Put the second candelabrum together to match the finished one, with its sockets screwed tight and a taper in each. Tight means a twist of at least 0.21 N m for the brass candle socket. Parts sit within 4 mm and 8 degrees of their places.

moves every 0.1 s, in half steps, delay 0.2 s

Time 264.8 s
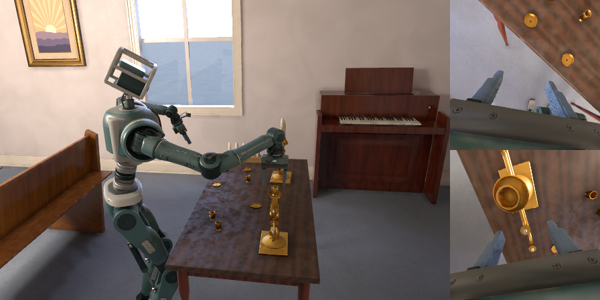C520 R549667599499600496401500515074e485630569 L440674771539591514533500406073e346612776

R492528580493464501500
R490536579493466498500 L500500500
R487548579493466498500
R486558580493466498500
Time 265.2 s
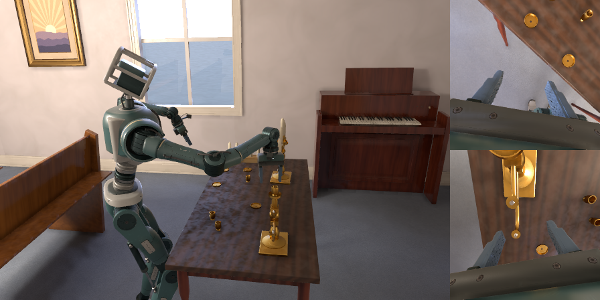C520 R548673616501599489401500488074e487633580 L440674771539591514533500406073e346613777

R485566576494466497500
R483570572496468499500
R482574568496470499500
R482576568494472497500
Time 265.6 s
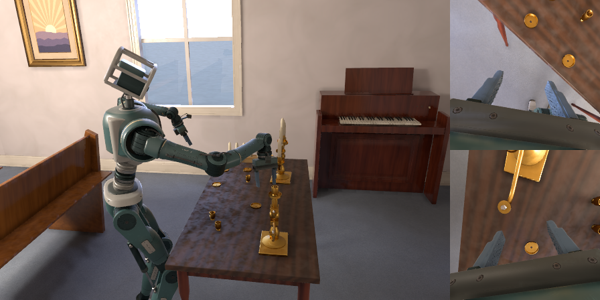C520 R545687633505599485407500463074e487638590 L440674771539591514533500406073e346613777

R482576568496472496500
R482576568496472496500
R482578568496472496500
R483576566496472496500
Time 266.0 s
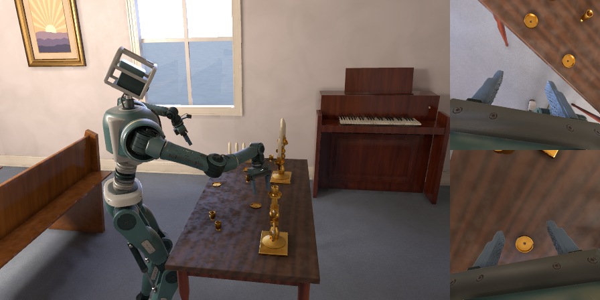C520 R540707650512598483419500441074e485644602 L440674771539591514533500406073e346613777

R483570563496472496500
R485564556496476496500
R489546541499482496500
R493528527500488497500
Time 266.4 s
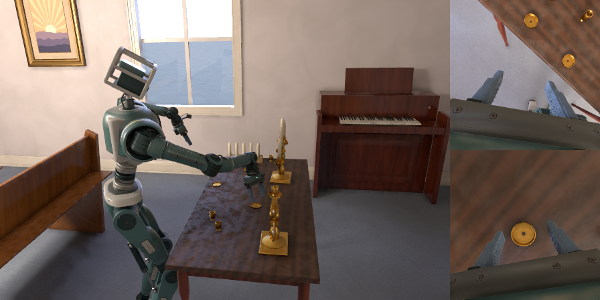C520 R537722663518597482432499427074e481649617 L440674771539591514534500406073e346613777

R497514514
hold
hold
hold
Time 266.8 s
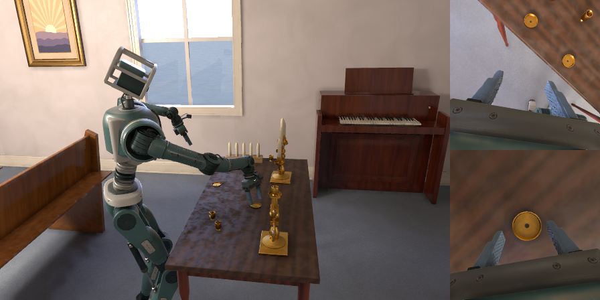C520 R536724666519597483434500424074e479650621 L440674771539591514533500406073e346613777

R502510493500498500500
R502522490
R500530492500498500500
R500526497
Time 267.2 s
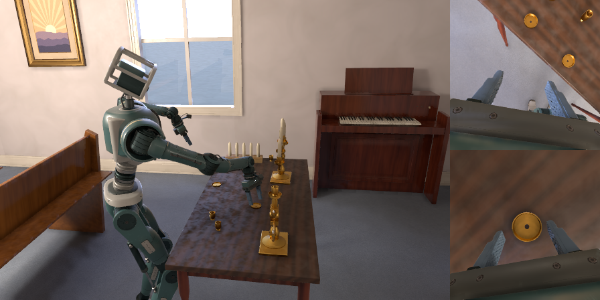C520 R537727664520597483435500424074e478651621 L440674771539591514533500406073e346613777

R501514499
hold
R500500500
hold
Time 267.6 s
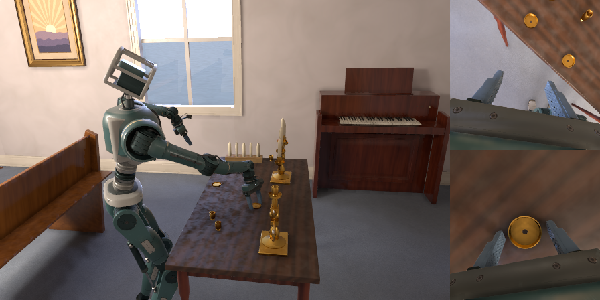C520 R537730664520597483436500423074e477651622 L440674771539591514533500406073e346613777

R500500500500500500460
R500500500500500500460
R500500500500500500460
R500500500500500500460
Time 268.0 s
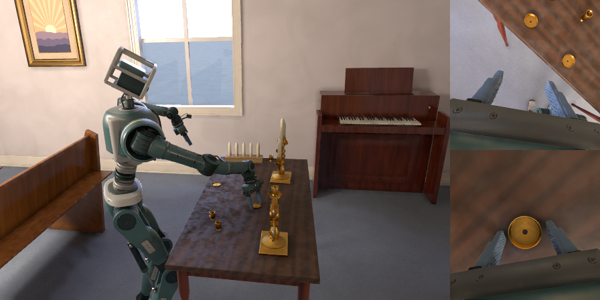C520 R537730664520597483436500423062e477651622 L440674771539591514533500406073e346613777

R500500500500500500460
R500500500500500500490
R500500500500500500490
R500500500500500500490
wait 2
R500498500
R500488500500498500500
R499474496500496500500
